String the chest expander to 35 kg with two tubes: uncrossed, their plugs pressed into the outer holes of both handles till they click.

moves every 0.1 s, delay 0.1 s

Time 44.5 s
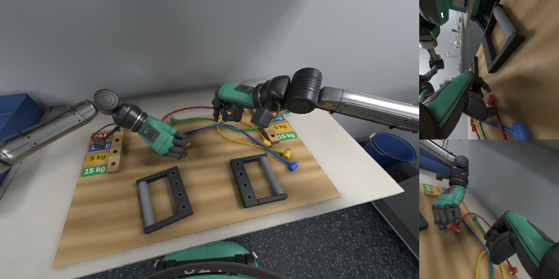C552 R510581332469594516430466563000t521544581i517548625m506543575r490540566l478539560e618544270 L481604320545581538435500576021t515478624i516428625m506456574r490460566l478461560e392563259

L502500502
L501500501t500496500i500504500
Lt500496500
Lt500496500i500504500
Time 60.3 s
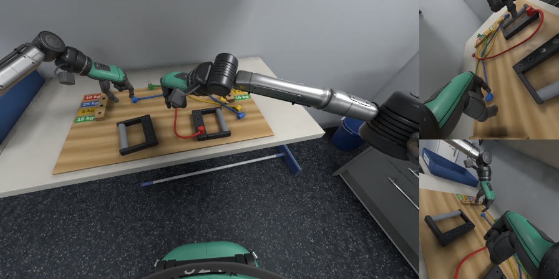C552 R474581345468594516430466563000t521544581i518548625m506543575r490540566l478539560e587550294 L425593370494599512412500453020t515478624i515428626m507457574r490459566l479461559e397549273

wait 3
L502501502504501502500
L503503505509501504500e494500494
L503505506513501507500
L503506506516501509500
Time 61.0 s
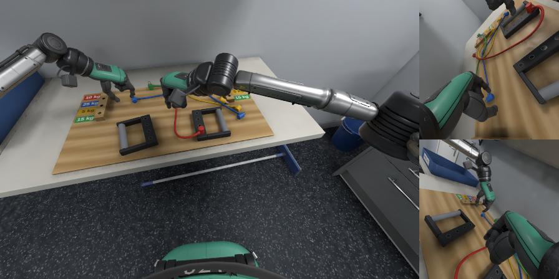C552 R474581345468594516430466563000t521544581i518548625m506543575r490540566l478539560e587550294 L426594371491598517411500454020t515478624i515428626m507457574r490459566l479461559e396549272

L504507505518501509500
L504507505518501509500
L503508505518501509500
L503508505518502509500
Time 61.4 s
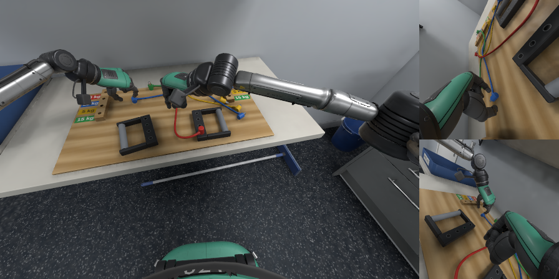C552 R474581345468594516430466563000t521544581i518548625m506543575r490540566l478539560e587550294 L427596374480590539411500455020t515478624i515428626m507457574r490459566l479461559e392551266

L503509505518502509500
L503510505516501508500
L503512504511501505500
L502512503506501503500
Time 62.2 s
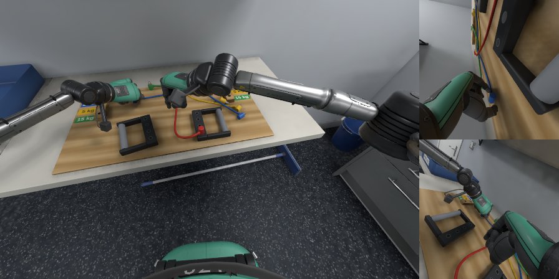C552 R474581345468594516430466563000t521544581i518548625m506543575r490540566l478539560e587550294 L428603378470570564410500457020t515478624i515428626m507457574r490459566l479461559e390556261

hold
hold
hold
L502500498
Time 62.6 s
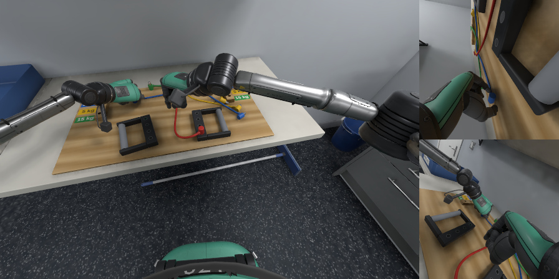C552 R474581345468594516430466563000t521544581i518548625m506543575r490540566l478539560e587550294 L428603378470570564409500457020t515478624i515428626m507457574r490459566l479461559e390556261

L504500497
L503500497
hold
hold
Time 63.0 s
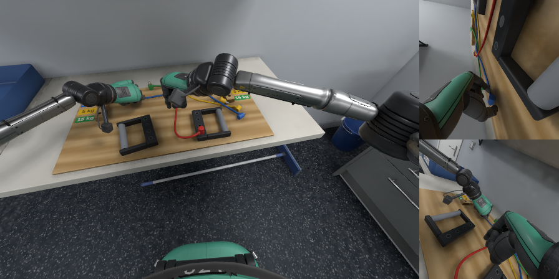C552 R474581345468594516430466563000t521544581i518548625m506543575r490540566l478539560e587550294 L429604378470570564409500458020t515478624i515428626m507457574r490459566l479461559e390556261

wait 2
R497499501 L499500502t500496501i500505500
R493499503 L498500503
R488499505 Lt500496500i500506500
R486500506 L499500501t500495500i500506500
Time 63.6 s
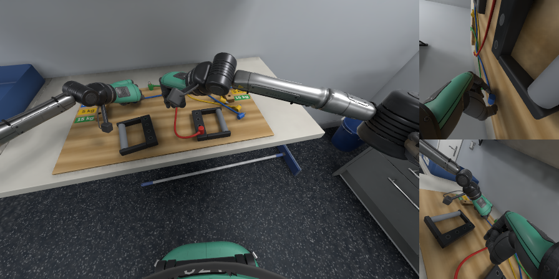C552 R473581346468594516430466563000t521544581i518548625m506543575r490540566l478539560e586550295 L429604378470570564410500457016t515475625i515431626m507457574r490459566l479461559e390556261

R485500507 Lt500495500i500506500
R485500507 Lt500495500i501506500
R484500507 Lt500495500i501507500
R484500507 Lt500495500i501507500
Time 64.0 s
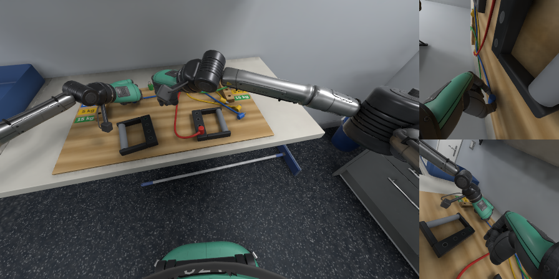C552 R467581348468594515430466563000t521544581i518548625m506543575r490540566l478539560e580550297 L428604379470570564409500457008t515470625i515437626m507457574r490459566l479461559e391556261

R485501507 Lt500496499i500506498
R485502507 Lt500490497i501512496m500500499r500500498l500500499
R486503506 Lt501485496i503516495m500500497r500500497l500500497
R487504505 L500498500i503516495
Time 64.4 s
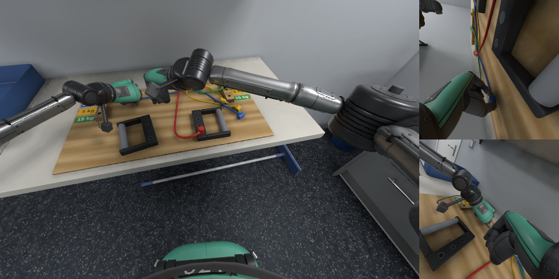C552 R461581351469594515430466563000t521544581i518548625m506543575r490540566l478539560e574550299 L428604379470570564409500457006t515469625i515439626m507457574r490459566l479461559e391556261

R491505504 L500487499498499498500t501485496m500500497r500500497l501499497
R494506503 L500475499494498496500m500500497r500500497
L501467499487497493500m500500497l501499498
L503467499481495489500t501487496i501514495m500500497r500500497l500500498e506482517
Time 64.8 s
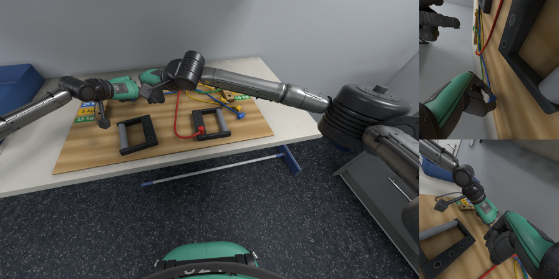C552 R457584353469594515430466563000t521544581i518548625m506543575r490540566l478539560e569551300 L428598378471574560410501456005t515468625i516440626m507457569r490459561l479460555e390553263

L504470497477494486500t501491497i501510497m500500497l500500498
L504474496476493485500t501489497i501512497m500500497r500499497l500500498
L505479494476494484500t501490497i502510497l500499499
L506481493477494483500t501491498i502509497m500499499
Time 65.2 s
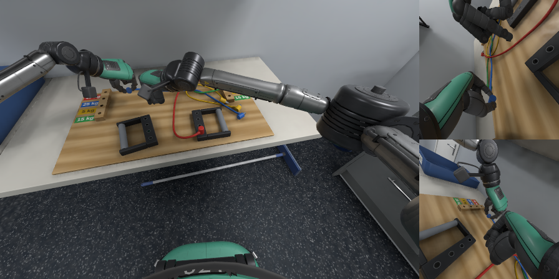C552 R457584353468594516430466563000t521544581i518548625m506543575r490540566l478539560e569551300 L430588376481591536414502449005t515469625i516440626m507457566r490459559l479460553e393548269

L507485490478494483500m500499500r499499501
L508487489479493483500m500500501l500500501
L508492488479493482500
L508494487479493481500
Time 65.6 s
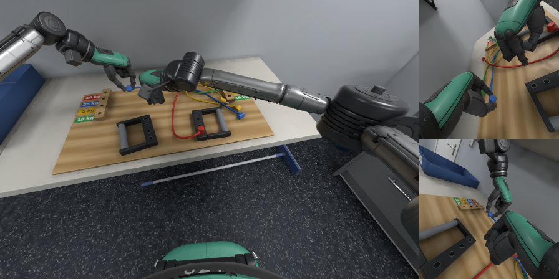C552 R457584353468594516430466563000t521544581i518548625m506543575r490540566l478539560e569551299 L433583371502600505420504441006t515469625i516440626m507456565r490458558l479459553e399546275

L508498486479494481500
L509500485480494481500
L509503484481494480500
L510505482481493480500
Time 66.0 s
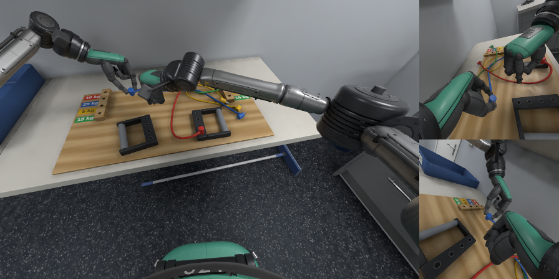C552 R457584353468594516430466563000t521544581i518548625m506543575r490540566l478539560e569551299 L438581365528594478427506432006t515469625i516440626m507456566r490458559l478459553e403547278

L511508480482494480500e495514491
L512510479485494482500
L510515482490496488500
L507517487
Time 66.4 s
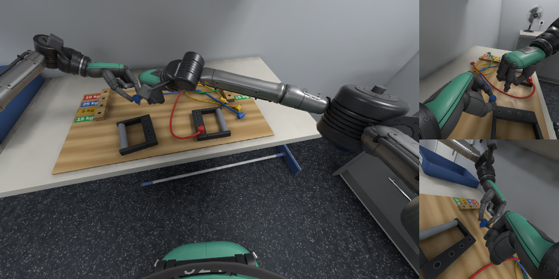C552 R457584353468594516430466563000t521544581i518548625m506543575r490540566l478539560e569551299 L443583357554575461435507424006t515469625i516440626m507456566r490458559l478459553e401552275

L505515492
L503510495500500499500
L502504498
hold
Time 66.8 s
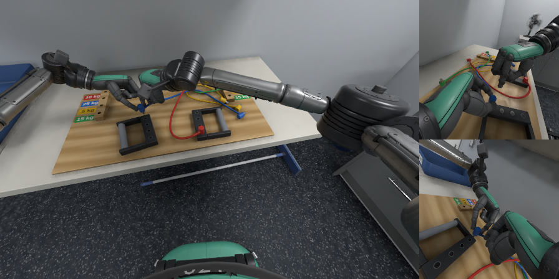C552 R457583353468594516430466563000t521544581i518548625m506543575r490540566l478539560e569551300 L446589353558571459437508423006t515469625i516440626m507456566r490458559l478459553e399556272

hold
hold
hold
R496500499 L501502499497498505500
R492500498 L502505498494497508500
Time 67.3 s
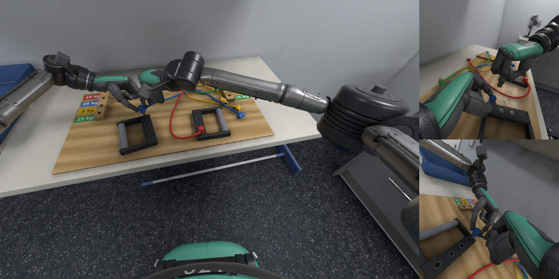C552 R457583353468594516430466563000t521544581i518548625m506543575r490540566l478539560e569551299 L446589353558570459437508423006t515469625i516440626m507456566r490458559l478459553e399557271

R487502497 L501506499495497507500
R485504498 L500507499
R485508497 L500506500
R488510498 L500506500
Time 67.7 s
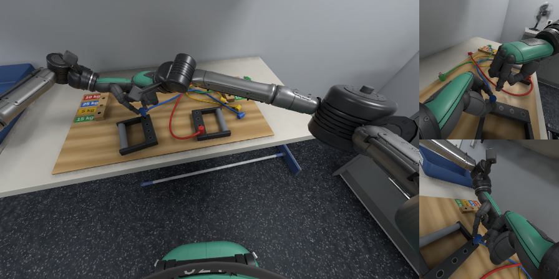C552 R452585352468594516430466563000t521544581i518548625m506543575r490540566l478539560e565551300 L446592352554573457439499421006t515469625i516440626m507456566r490458559l478459553e399556271

R492511498 L500505500
R496509499 L501505499
hold
R500501500
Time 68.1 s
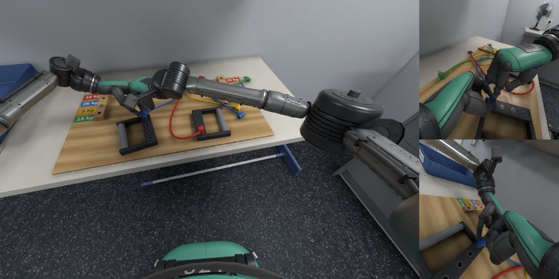C552 R449589352469594516430466563000t521544581i518548625m506543575r490540566l478539560e562553300 L446594352554572457439499421006t515469625i516440626m507456566r490458559l478459553e399557271

L500501500t500490497i500510497
Lt500489497i501511497
Lt500487497i501513497m500499499r500500499l500500499
Li502514496m500499498r500499498l500499498
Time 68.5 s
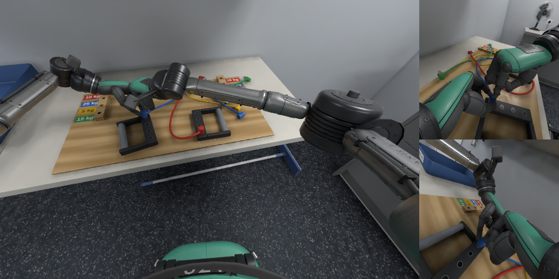C552 R449589352468594516430466563000t521544581i518548625m506543575r490540566l478539560e561553300 L446594352554572457439499421005t515468625i516440626m507456566r490458559l478459553e399557271

Lt501485496i503515495
Lt501484495i503516494m500500498r500499498
hold
hold
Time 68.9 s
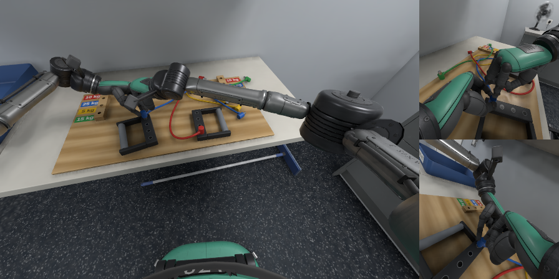C552 R449589352468594516430466563000t521544581i518548625m506543575r490540566l478539560e562553300 L446594352554573457439499421006t516469625i516441626m507455564r490457557l478458551e399557271

R501502500 L499501499501500499500
R502504501 L498501499502500498500
R501506501
R500505501
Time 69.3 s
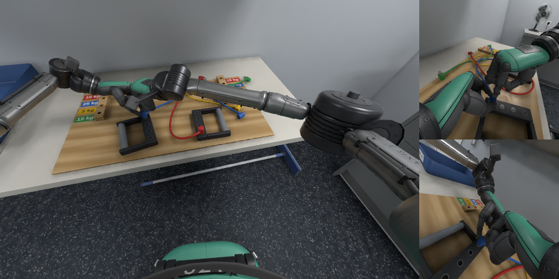C552 R449590352468594516430466563000t521544581i518548625m506543575r490540566l478539560e562553300 L446594352555572459439501421005t516468625i516440626m507455563r490457556l478458551e399557271

R500506499 L500503499
R500506499 L500504499
R501508499 L500504500
R501509499i499500500 L500503500
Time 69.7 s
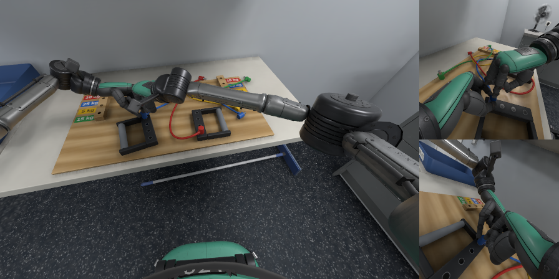C552 R449592352468593516430466563000t521544581i518548625m506543575r490540566l478539560e562554299 L446595352555572459439501421005t515468625i516440626m507455563r490457556l478458551e399558271

R502511499 L500503500
R502513499
R502514500
R502516500
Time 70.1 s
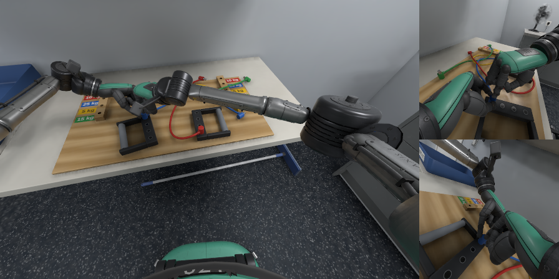C552 R450593352467593516430464562000t521544581i517550625m506543575r490540566l478539560e562555299 L446596352555572459439501421005t515468625i516440626m507455563r490457556l478458551e399558271

hold
Ri500497499
hold
Ri501496499
Ri501495498
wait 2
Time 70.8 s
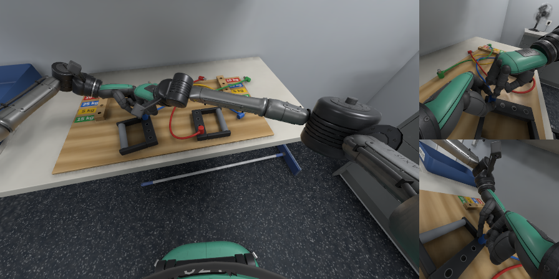C552 R450594352467593517431464562000t521544581i517549625m506543575r490540566l478539560e563556299 L446596352555572459439501421005t514468625i516440626m507455563r490457556l478458551e399558271

Ri500495498
hold
Lt501492498i501509498
L499499500t501500500i500501500
Lt500501500i500499500
Lt500502500i500499500
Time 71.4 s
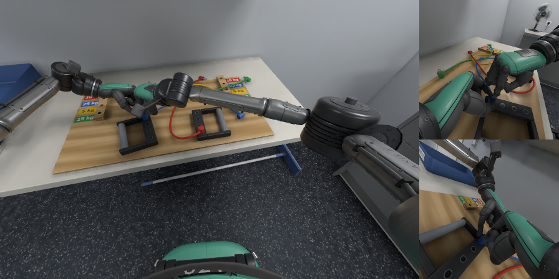C552 R450594352467593517431464562000t521544581i517548625m506543575r490540566l478539560e563556299 L446596352555572459439501421007t514468625i515438627m507456563r490457556l478458551e399558271

L500500501t500503500i500499499
Ri500496499 Lt500503500i500498499
Lt501507500i500492499m500500503r500502503l501502502
Lt501509499i500490499m500501504r500502504l500501503
Ri500497499 Lt501506499i500493499m500502505r500502507l501502505
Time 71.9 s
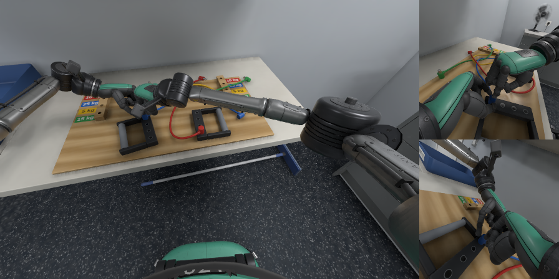C552 R450594352467593517431464562000t521544581i517549625m506543575r490540566l478539560e563556299 L446596352555572459439501421013t514472625i515434626m507456564r490458557l478459552e399558271

Lm499501507l500500504
Li499500500m499500506r500500504l500500502
Lm500499505r500500502l500500502
Li500501500r500500502
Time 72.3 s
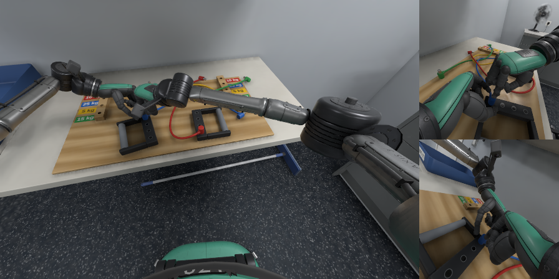C552 R450594352467593517431464562000t521544581i517549625m506543575r490540566l478539560e563556299 L446596352555572459439501421021t515478624i515427625m506457572r490460564l478460557e399558271

R501511500
R500507501i501496498 Ll501500501
R499502502
R498496502 L496495503
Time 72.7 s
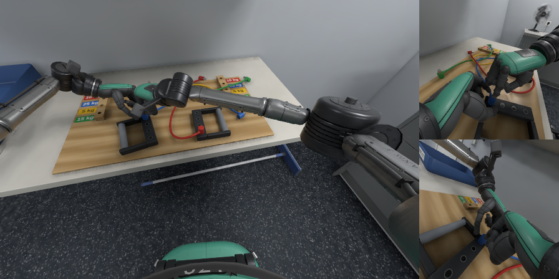C552 R450594352467593516430465563000t521544581i517548625m506543575r490540566l478539560e562556299 L446596352555572459439501421021t515478624i515428625m507456574r490460566l478460558e399558271

R498490501i500498499 L490484506l500501501
R502481502i499501500 L483472507502503502500
R508473506i499504501 L477465506506507507500
R519467514500500501500i499505502 L473464502510511512500
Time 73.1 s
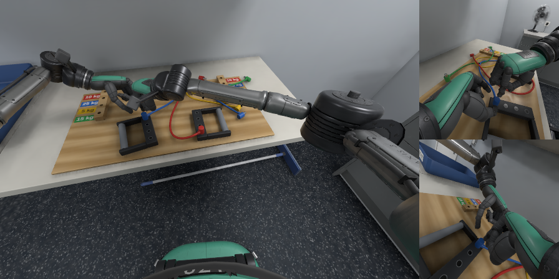C552 R450589352468594516430466563000t521543581i518544623m506543575r490540566l478539560e562553299 L441588354553574459437502422021t515478624i515428625m507456574r490460566l478461559e400555272

R531462524501500501500 L472466497512514514500
R535465527501500501500i500502501 L475473494511513512500e493477499
R528474522 L480481493509509508500e491484495
R518485514 L486488494505505505500
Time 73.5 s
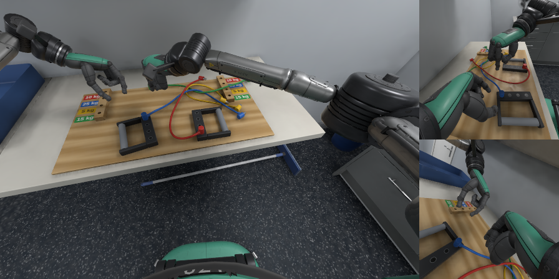C552 R461575361467593517431464563000t521544581i517548625m506543575r490540566l478539560e569546300 L430577353533587464425501434021t515478624i515428625m507456574r490460566l478461559e398546275

R510492508 L491493495503503503500
R505496504 L495496498
hold
hold
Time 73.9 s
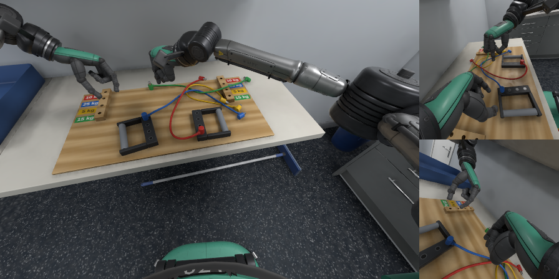C552 R465572364467593516431464563000t521544581i518548625m506543575r490540566l478539560e572544300 L426574352528590466423501437021t515478624i515428625m507456574r490460566l478461559e396544273

hold
hold
L500500499
hold
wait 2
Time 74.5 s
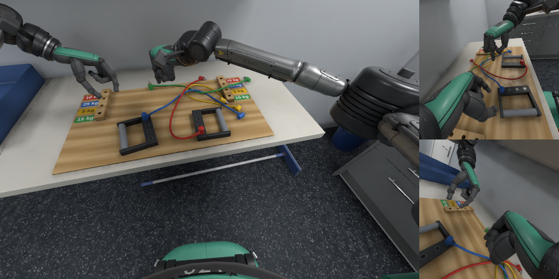C552 R465572364467593517431464563000t521544581i518548625m506543575r490540566l478539560e572544300 L426574352529590466423501437021t515478624i515428625m507456574r490460566l478461559e396544273

Lt504498501i500496500m500500501
Lt527486498i500480500m499498517r500501507l501500501
Lt547465486i504452490m497474544r499493532l500500514
Lt547447469i508444480m497422544r494453553l492477541
Lt521439457i509454474m499395508r494408532l481437537
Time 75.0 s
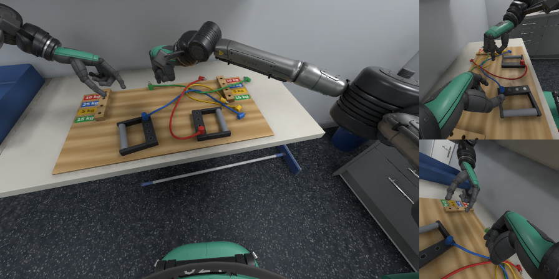C552 R465572364467593517431464563000t521544581i518548625m506543575r490540566l478539560e572544300 L426574352529590466423501437023t554457618i517393622m504445609r489459588l479462569e396544273

Lt496450462i508477482r494410501l479423511
Lt485470478i504490490l487443488
Lt493491494i501500501m500493494r500485491l497480490
Lt496506506i494520517m499521515r500505504l501496497
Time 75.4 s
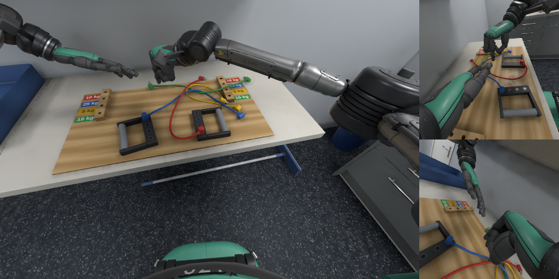C552 R465572364467593517431464563000t521544581i518548625m506543575r490540566l478539560e572544300 L426574352529590466423501437029t560398575i526359599m504349605r483363605l459384592e396544273

Lt493521512i491552529m499570519r502546517l502516509
Lt482534511i493580522m501599486r505586495l511557508
Lt471543501i498573507m503579457r507583458l517574479
Lt471537494i500541498m502536456r505548450l515555462
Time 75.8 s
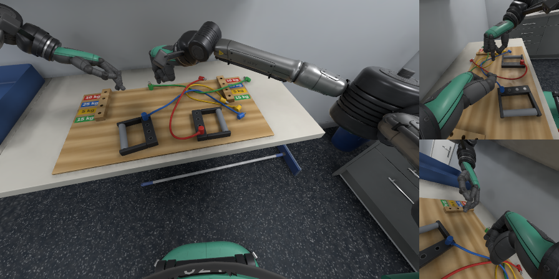C552 R465572364467593517431464563000t521544581i518548625m506543575r490540566l478539560e572544300 L426574352529590466423501437000t546424588i517424629m505439611r486433613l466424604e396544273

Lt480524493m501507479l509520465
Lt491508496i500503499m501502493l503502485
Lt496502497i500504499m500500495r500500495l501501494
Rt500501502i499503501 Lt499502499r500499496l500500496
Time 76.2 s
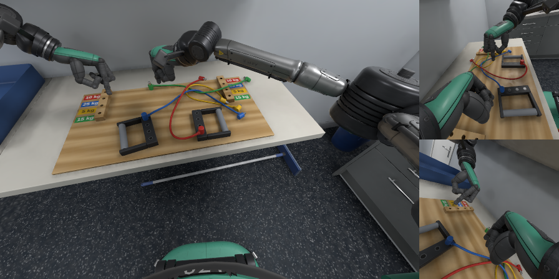C552 R465572364467593517431464563000t521544581i518548625m506543575r490540566l478539560e572544300 L426574352529590466423501437000t522454582i517450625m506457577r490461570l477461563e396544273

Rt499499518i498517504 Lt499502499
Rt497481538i497535504 Lt499501499
Rt495458540i498543501
Rt496448523i500538496l501500500
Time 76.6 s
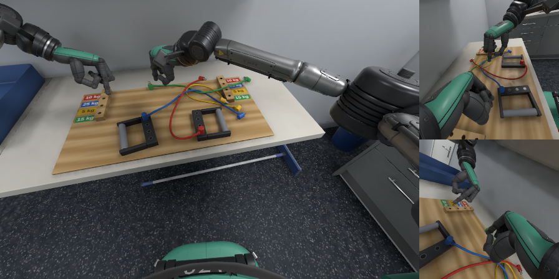C552 R465572364467593517431464563007t519536610i515573629m506543575r490540566l478539560e572544300 L426574352529590466423501437000t521456581i517452624m506456574r490460567l477461560e396544273

Rt498466506i501522496
Rt499482498i500514496
hold
Rt500495499
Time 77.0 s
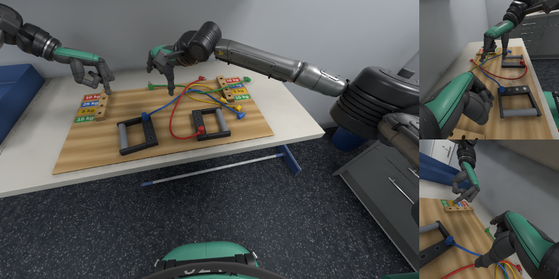C552 R465572364467593517431464563065t515491624i515600625m506543575r490540566l479539560e572544300 L426574352529590466423501437000t521456581i517452624m506456574r490460567l477461560e396544273

hold
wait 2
R513502497500500499500t500505501i500495500 L512501500502502500500
R526504494500501497500t500511501i500490500 L524502500505505500500
R543508490499503493500t499512501i500491500 L537503500508509499500
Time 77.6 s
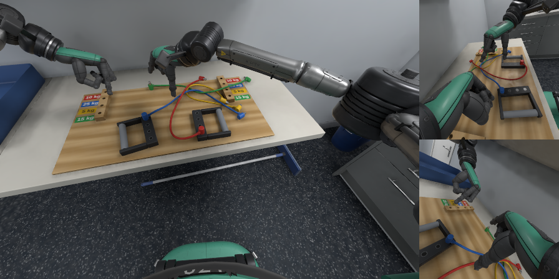C552 R468572364468593517430465563064t516491624i515597626m506543575r490540566l479539560e574544300 L429575352528590467422502438000t521456581i517452624m506456574r490460567l477461560e396544273

R551509488498504490500t499513500i500494498 L543502500511512498500
R556511487497505488500t500512500i500493499 L545504499513514497500
R555511487497506487500t500512500i500489500 L543504499514515496500
R554512487497506487500t500512500i500487500 L541504499514515495500
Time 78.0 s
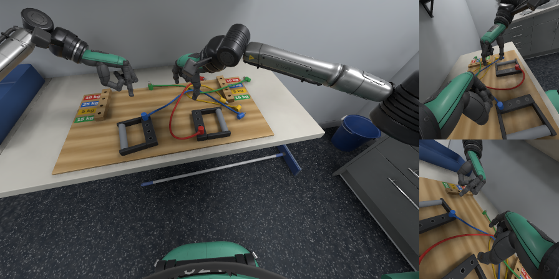C552 R488577359481597516431476568043t515507624i515586625m506543575r490540566l479539560e587542296 L445577352526594477412512453000t521456581i517452624m506456574r490460567l477461560e398548274

R554513487496506486500t500511500i500488500 L540504500513515494500e510508507
R555516487496506486500t500509500i500495500 L541504499512515494500
R554517488496505487500t500502500i500496500 L542504500512515494500
R551519489497504489500t500502500 L544505500511513493500
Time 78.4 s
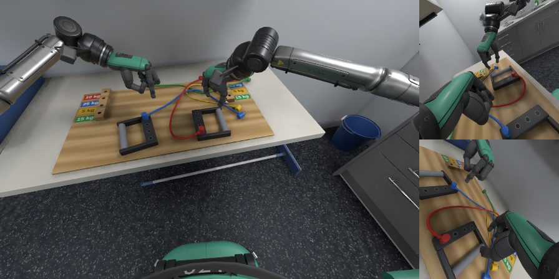C552 R511582354500599512434491574024t515520624i515574625m506543575r490540566l479539560e600540289 L462578352529595488406526476000t521456581i517452624m506456574r490460567l477461560e402551276

R546520490497503492500t500500499 L543505500509511494500
R533520492498502495500t500506499i500494499m500500498r500500498l500500499 L535504500505507496500
R521518495t500501500i500499500m500501500r500499500l501500500 L525502500502503498500
R510513497t500504500i500496500m500500499r500500499l500500499 L515502501
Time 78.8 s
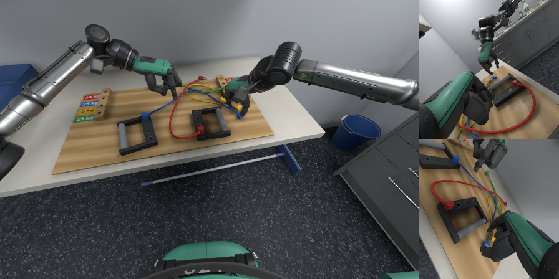C552 R527590350510599509436499577019t515522624i515570625m506543574r490540565l478539559e609540281 L477580353534594493406533492000t521456581i517452624m506456574r490460567l477461560e409556280

R505508498t500499501i500502501m500500501r500500501l500500501 L509501500
R502503499i500501500
hold
L500500500
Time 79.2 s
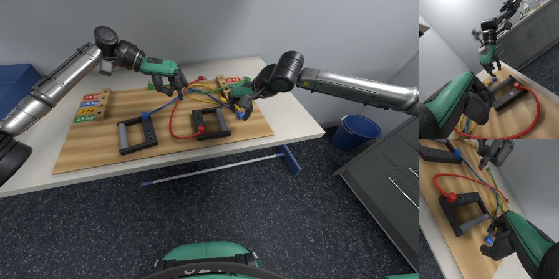C552 R530593350511599509436500577021t515522625i515571625m506543574r490540566l478539560e611541279 L481580353535594493406534492000t521456581i517452624m506456574r490460567l477461560e411556281

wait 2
R501502503503500497500
R501504505506500494500
R502507507509499490500
R502508507511499487500
